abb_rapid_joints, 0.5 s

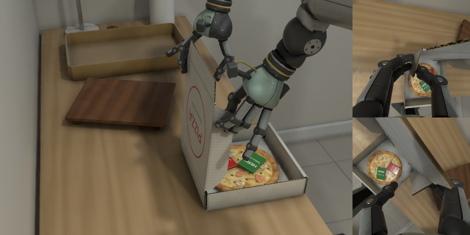R joints 119 40 -109 120 -67 5 -154, 524 -125 251, 27 17 -95, 80 -59 12, 59, tips 0 -39 145, 23 38 147, 0 38 147, -23 101 131. L joints 111 38 -102 128 -72 -18 -92, 533 103 244, 52 -14 -84, -6 -99 13, 0, tips 0 11 145, 23 -3 145, 0 -5 147, -23 -77 146. Torso joints 791. Base. Camera 817 842 791, -19 -81 -56, -97 23 -1
T_ROB_R: MoveAbsJ [118.7,39.7,-108.8,119.6,-66.7,5.1,-153.8], vmax, fine, tool0;
T_ROB_R: g_MoveTo 59.0;
T_ROB_R: Set_thumb [0.0,-39.2,145.1];
T_ROB_R: Set_index [23.0,38.0,146.9];
T_ROB_R: Set_middle [0.0,37.5,146.6];
T_ROB_R: Set_ring [-23.0,101.0,130.6];
T_ROB_L: MoveAbsJ [110.8,37.7,-102.0,128.2,-71.9,-18.4,-92.2], vmax, fine, tool0;
T_ROB_L: g_MoveTo 0.0;
T_ROB_L: Set_thumb [0.0,10.8,144.6];
T_ROB_L: Set_index [23.0,-3.3,144.9];
T_ROB_L: Set_middle [0.0,-5.2,146.6];
T_ROB_L: Set_ring [-23.0,-77.5,145.5];
Set_torso [790.8];
Set_base [0.0,0.0,0.0];

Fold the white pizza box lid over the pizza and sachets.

T_ROB_R: MoveAbsJ [119.6,40.9,-109.1,120.2,-65.2,8.1,-153.8], vmax, fine, tool0;
T_ROB_R: g_MoveTo 88.2;
T_ROB_R: Set_thumb [0.0,-55.1,145.2];
T_ROB_R: Set_index [23.0,56.3,146.0];
T_ROB_R: Set_middle [0.0,54.1,146.7];
T_ROB_R: Set_ring [-23.0,103.3,128.4];
T_ROB_L: MoveAbsJ [110.5,42.1,-100.9,125.2,-67.4,-10.4,-119.5], vmax, fine, tool0;
T_ROB_L: g_MoveTo 1.5;
T_ROB_L: Set_thumb [0.0,13.0,144.7];
T_ROB_L: Set_index [23.0,-4.9,145.1];
T_ROB_L: Set_middle [0.0,-6.3,146.6];
T_ROB_L: Set_ring [-23.0,-77.4,145.6];
Set_torso [790.0];
Set_base [0.0,0.1,0.0];
